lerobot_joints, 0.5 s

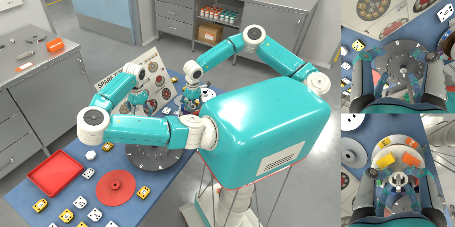R joints 118 9 -93 84 -64 69 135, 340 110 99, -1 -1 -100, -72 70 0, 35, tips 0 -24 122, 25 0 123, 0 24 122, -24 0 122. L joints 80 99 -64 128 -72 88 2, 339 372 167, 1 0 -100, 68 -73 1, 70, tips 0 42 123, 43 0 123, 0 -42 123, -42 0 123. Torso joints 409. Base. Camera -421 544 908, 66 -28 -70, -40 -91 -2
{"right_j1.pos": 117.7, "right_j2.pos": 8.9, "right_j3.pos": -93.4, "right_j4.pos": 84.2, "right_j5.pos": -64.0, "right_j6.pos": 69.2, "right_j7.pos": 135.5, "right_grip.pos": 27, "right_thumb_x.pos": 0.0, "right_thumb_y.pos": -23.7, "right_thumb_z.pos": 122.1, "right_index_x.pos": 24.6, "right_index_y.pos": 0.0, "right_index_z.pos": 122.5, "right_middle_x.pos": 0.0, "right_middle_y.pos": 24.4, "right_middle_z.pos": 122.3, "right_ring_x.pos": -23.5, "right_ring_y.pos": 0.0, "right_ring_z.pos": 122.3, "left_j1.pos": 79.5, "left_j2.pos": 98.7, "left_j3.pos": -64.5, "left_j4.pos": 127.9, "left_j5.pos": -71.9, "left_j6.pos": 88.3, "left_j7.pos": 1.6, "left_grip.pos": 56, "left_thumb_x.pos": 0.0, "left_thumb_y.pos": 41.9, "left_thumb_z.pos": 123.4, "left_index_x.pos": 42.5, "left_index_y.pos": 0.0, "left_index_z.pos": 122.8, "left_middle_x.pos": 0.0, "left_middle_y.pos": -41.8, "left_middle_z.pos": 123.0, "left_ring_x.pos": -42.5, "left_ring_y.pos": 0.0, "left_ring_z.pos": 123.1, "t1.pos": 409.1, "forward.pos": 0.0, "left.pos": 0.0, "turn_left.pos": 0.0}

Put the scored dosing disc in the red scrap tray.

{"right_j1.pos": 123.7, "right_j2.pos": 14.4, "right_j3.pos": -87.3, "right_j4.pos": 83.2, "right_j5.pos": -57.9, "right_j6.pos": 77.6, "right_j7.pos": 132.4, "right_grip.pos": 15, "right_thumb_x.pos": 0.0, "right_thumb_y.pos": 2.9, "right_thumb_z.pos": 106.6, "right_index_x.pos": -13.5, "right_index_y.pos": 0.0, "right_index_z.pos": 95.5, "right_middle_x.pos": 0.0, "right_middle_y.pos": -12.6, "right_middle_z.pos": 96.3, "right_ring_x.pos": 13.6, "right_ring_y.pos": 0.0, "right_ring_z.pos": 96.3, "left_j1.pos": 80.1, "left_j2.pos": 96.4, "left_j3.pos": -64.1, "left_j4.pos": 128.8, "left_j5.pos": -72.1, "left_j6.pos": 88.7, "left_j7.pos": 4.8, "left_grip.pos": 56, "left_thumb_x.pos": 0.0, "left_thumb_y.pos": 42.0, "left_thumb_z.pos": 122.8, "left_index_x.pos": 42.8, "left_index_y.pos": 0.0, "left_index_z.pos": 123.0, "left_middle_x.pos": 0.0, "left_middle_y.pos": -42.3, "left_middle_z.pos": 123.1, "left_ring_x.pos": -42.2, "left_ring_y.pos": 0.0, "left_ring_z.pos": 123.1, "t1.pos": 409.4, "forward.pos": 0.3, "left.pos": 0.0, "turn_left.pos": 0.0}
